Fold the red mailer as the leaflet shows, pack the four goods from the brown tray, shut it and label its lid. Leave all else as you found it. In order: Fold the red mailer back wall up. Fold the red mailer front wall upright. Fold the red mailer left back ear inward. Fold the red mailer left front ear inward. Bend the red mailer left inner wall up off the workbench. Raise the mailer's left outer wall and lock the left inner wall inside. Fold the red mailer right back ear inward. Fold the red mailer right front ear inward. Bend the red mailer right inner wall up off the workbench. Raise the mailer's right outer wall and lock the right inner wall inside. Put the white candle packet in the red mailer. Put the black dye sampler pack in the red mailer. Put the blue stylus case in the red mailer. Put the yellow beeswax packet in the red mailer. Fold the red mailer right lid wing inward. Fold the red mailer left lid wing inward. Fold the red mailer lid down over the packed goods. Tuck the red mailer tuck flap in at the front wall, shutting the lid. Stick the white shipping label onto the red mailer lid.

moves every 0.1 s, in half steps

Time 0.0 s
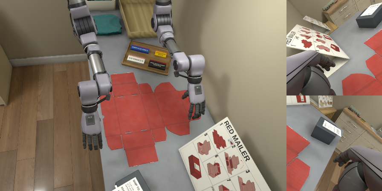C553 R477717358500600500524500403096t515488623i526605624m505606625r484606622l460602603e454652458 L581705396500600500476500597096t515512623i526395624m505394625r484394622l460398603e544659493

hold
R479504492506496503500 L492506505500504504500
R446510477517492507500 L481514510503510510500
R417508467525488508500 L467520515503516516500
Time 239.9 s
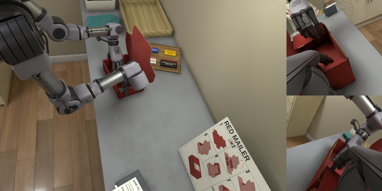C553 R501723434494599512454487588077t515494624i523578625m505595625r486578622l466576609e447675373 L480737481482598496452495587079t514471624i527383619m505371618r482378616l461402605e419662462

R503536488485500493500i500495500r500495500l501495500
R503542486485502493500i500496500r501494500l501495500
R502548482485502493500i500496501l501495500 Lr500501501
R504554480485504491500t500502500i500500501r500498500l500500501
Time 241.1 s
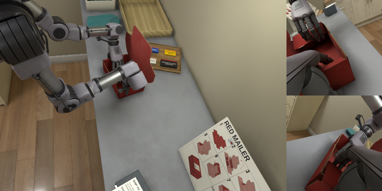C553 R502727434501600509452493588065t515511626i524590625m505591626r486586617l465581609e445675373 L480737481482598496452495588080t514471624i527383619m505370617r482376614l461402605e419662462

R503546470t502524497i498471497m500492499r501494505
Rt502525497i497470497 Lm500501501
Rt502526497
Rt502527496i497469496m500491499
Rt502528496i497468496
R502544472t501522498i498476499m500493500r500496503
R498534480482504506500t500507500i499492501m500498500r500498502
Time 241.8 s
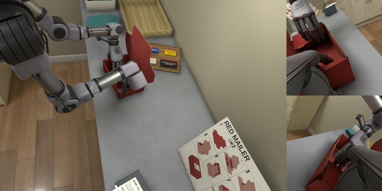C553 R502727434502600508452493588065t514511625i525591625m505591625r486586616l465581609e445675373 L480737481481598496452494588080t514471624i527383619m505370617r482376614l461402605e419662462

R495524490487502507500t500499500i500501500m500501500r500500501
R492512501491502509500l500501500
R489504507495502508500t501499500m500501500r500501501l500502500 Lr500501500
R489494511501500508500i500501500m500501500
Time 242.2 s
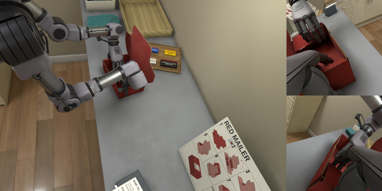C553 R501727435497600507454492588070t514507625i525592625m505593625r486587617l465582609e446675375 L481737481482598496452495588079t514471624i527383619m505370617r482377615l461402605e419663462

R491484511507500507500t501499500i500503500m500503500r500503500l499503500
R493482507509500507500t501494500i501507500m500506500r499508502l499504500
R494486505511500507500t501489499i501509500m500510500r499516503l498509498 L495510494
R496490504513500507500t501485497i501510499m500512499r499516503l497512496
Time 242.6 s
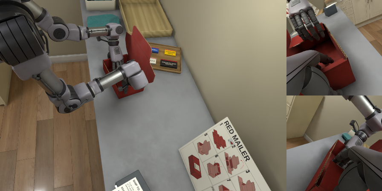C553 R499723437492599515454483587091t515496625i526602625m505602626r484600620l463590608e446675374 L480737481481598496452494587079t515471624i527383619m505370617r482377614l461402605e419662462

R496490500515500509500t501484496m500507500r499510502l498511496
R498486498519500510500t500488496i500502500l498508497
R499486494521500512500t500493497l499505498 Lm500501501
R499484494525500514500t500499498r500500501l499503498
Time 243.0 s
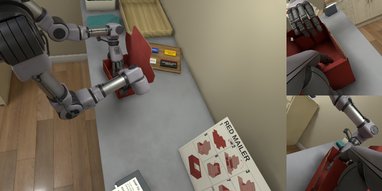C553 R499719437485594529456467583096t515481620i526605625m505606625r484606621l461601604e449676367 L480737481481598496452495587079t515471624i527383619m505370617r482377614l461402605e419662462

R499484494527500516500t500503501
R501484494529500515500t500506503
R501484494532500517500t501509504
R503488492532500517500t501511504 Lr501501501
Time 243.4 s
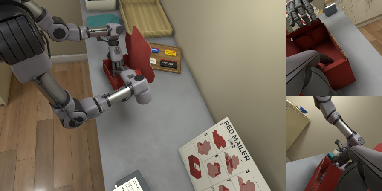C553 R499715437474583549461444573096t516485622i526604625m505606626r484607622l461599605e455675358 L480737480481598496452495587079t515471624i527383619m505370617r482377614l461402605e419662462

R505490490529500515500t501510503 Lr501501501
R507492485529500515500t500509503 Lr501501501
R507494485527500516500t500509502 Lm499501501r501501500
R503496490519500510500 Lm499501501r501501500
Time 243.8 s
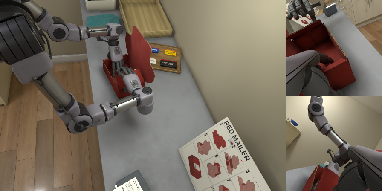C553 R500713435466568565468427560096t516489623i526604625m505606626r484607622l461599605e461673352 L481737480481598496452495587079t515471624i527383619m505370617r482377614l461402605e419662462

Rt500506501 Lm499501501r501501500
Rt499505501 Lm499501501r501501501
R498500502t499504501 Lm499501501r501501501
Rt499503501 Lm499501501r501501501
Lm499502501r501501500
Lm499502501r501501501
Lm499502501r501501501
Lm499501501r501501501
Lm499502501r501501500
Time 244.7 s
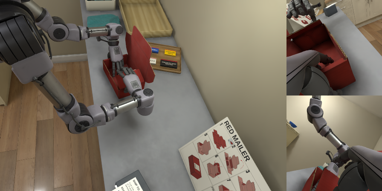C553 R500713435465567566469426559096t515488623i526604625m505606626r484607622l461599605e462673352 L481737480481598496452495587079t515471624i527383619m505370617r482377614l461402605e419662462

Lm499502501r501501500
Lm499502501r501501500
Rt499504501 Lm499502501r501500501
Lm499502501r501500501
Lm499502501r501500501
Lm499502501r501501500
Lm499502502r501501500
Lm499502501r501501501
Lm499502501r501501501
Lm499502501r501501501
Lm499501501r501501501
Lm499501501r501501501
Lm499501501r501501501
Lm499502501r501502501
Lm499502501r501502501
Lm499501501r501502501
Lm499501501r501501501
Lm499501501r501501501
Lm499501501r501501501
Lm499501501r501502501
Lm499501501r501502501
Rt499508503i500498501m500498500r500498500l501498501 Lm499501501r501502501
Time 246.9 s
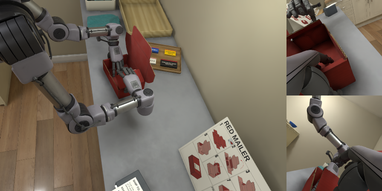C553 R500713435465567566469426559096t515488623i526604625m505606626r484607622l461600604e462673352 L481737480482598496452495587080t514471624i527383619m505370617r482376614l461402605e419662462

R500502498t499506502i499495501m500495500r500495500l501495503 Lm499501501r501502501
R500504498t500505502i499492501m500492500r501492500l502493503 Lm499501501r501501501
R500506498i499490500m500490500r501490500l502492503 L496510496m499501501r502501501
R500506498t500499500i499490500m500489500r501489500l502493502 L496512496m499501501r502501501
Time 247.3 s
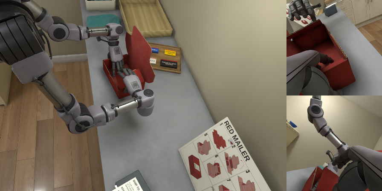C553 R501713434465567566469426559089t515491624i525593626m505596625r485596622l463590608e462673352 L481737480482598496452495587080t514471624i527383619m505370617r482376614l461402605e420662462

R500506496i499491500m500489500r501489500l502492501 L495512494m499501501r502502501
R500506496i499491500m500489500r501490500l501493501 Lm499501501r502502501
R501506494i499491499m500489500r501490500l501494500 Lm499501501r502502501
Rt500499500i499492499m500494500r501494500l501495500 Lm499501501r502502501
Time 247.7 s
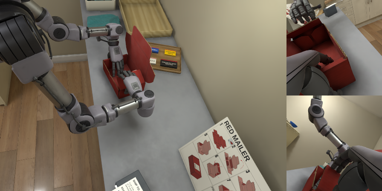C553 R501714433465567566468426559079t515488623i524581625m505583626r486583622l465581609e463672352 L481737480482598495452495588080t514471624i527383619m505370617r482376614l461402605e420662463

R500504496t500508502i500502500m500501500r500498500l500501500 Lm499501501r502502501
R499506494l500502500 Lt500499500m499501501r502502501
R501506494t500511503i500501500m500499500r500498500l500499500 Lm499501501r502502501
R502504496t500509502i500496500m500496500r500495500l501495500 Lm499501501r502502501
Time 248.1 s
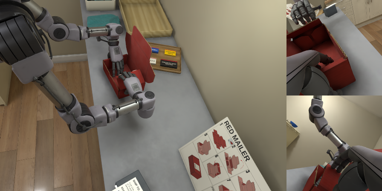C553 R501715433465567566468426559075t515493625i524584626m505584626r486582622l465582609e463672352 L481737480482598495452495588079t514471624i527383619m505370617r482376614l461402605e420662463

R502504496 Lm499501501r502502501
R499506494i500498500 Lm499501501r502503501
R499506494t500505500i500498499m500498499r500498500l500498500 Lt500499500m499502501r502503501
R501504494 Lm499502501r502503501
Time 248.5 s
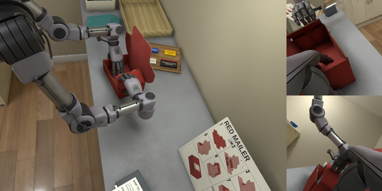C553 R502716432465567566468426559064t515500626i523579625m505580625r487577622l466577609e464672352 L481737480482598495452495588079t514471624i527383619m505370616r482377613l461402605e420662463

R501504494i500499500m500498500r500498500 Lm499502501r502502502
R501506494t500503500i500499500m500498500r500498500l500498500 Lt500498499m499502501r502502502
R501506494t500503500i500498500r500498500 Lm499501501r502502501
R501506494t500503500m500498500r500498500l500498500 Lt500501500m499502501r502502501
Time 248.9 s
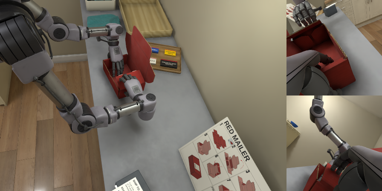C553 R502717431465567566468426559059t515503625i523577625m505578625r487575622l466575609e465672352 L481737480482598496452495588078t515470623i527383619m505370616r482377613l461402605e419662462

Ri500498500m500498500 Lm499502501r502502501
R500504498498502500500t500502500i500498500m500497500r500498500l500498500 Lm499502501r502502501
R498502500494502499500t500502500 Lm499501501r502502501
R498502502492500495500t500502500i500498500m500497500r500498500l500498500 Lm499502501r502502501
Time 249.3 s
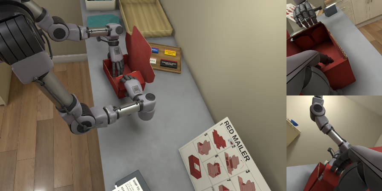C553 R502718431466568565469427561056t515505625i523575625m505576625r487573622l466573609e464672351 L481737480482598496452495588079t515471623i527383619m505370616r482377613l461402605e419662462

R498500502494500497500t500503500 Lm499502501r502502502
R498500500 Lt500499500m499502502r502502502
Rt500503500i500499500m500498500r500498500l500498500 Lm499502502r502502502
Ri500498500 Lt500501500m499502501r502502501
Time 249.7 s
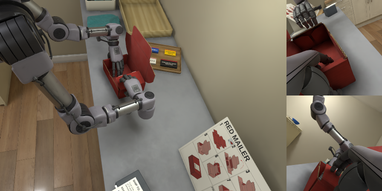C553 R502718431467571563467429563053t515505625i523573625m505575625r487571622l467572609e463672351 L481737480482598496452495588078t515470623i527383619m505370616r482377614l461402605e419662462

R498500500498500500500t501503500m500498500 Lt500501500m498502501r502502501
R496502502490498495500t501504500m500498500r500499500l500499500 Lm498502501r502502501
R495502507481498490500i500499500r500499500l500499500 Lm498502501r502502501
R495502507477500488500t500504499i500498500m500497499r500498500l500498500 Lm498502501r502502501
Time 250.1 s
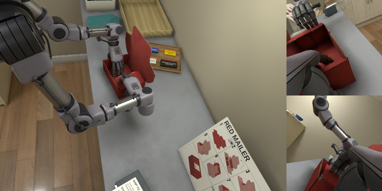C553 R502718432470578555464437569049t515508625i523571625m505573625r487569622l467570609e461673352 L481738480482598496452495588079t515471623i527383619m505370616r482377613l461402605e419662462

R495504507477500488500t500504499i500498500m500496499r500497500l501497500 Lm498502501r502502501
R495504507477500486500t500505500i500497500m500495500r500497500l501496500 Lm498502502r503502502
R495504507475500486500t500506500i500495500m500494500r500495500l501495500 Lm498502502r503502501
R495506507475500488500t500507500i500495500m500494500r500495500l501495500 Lm498502502r503502502
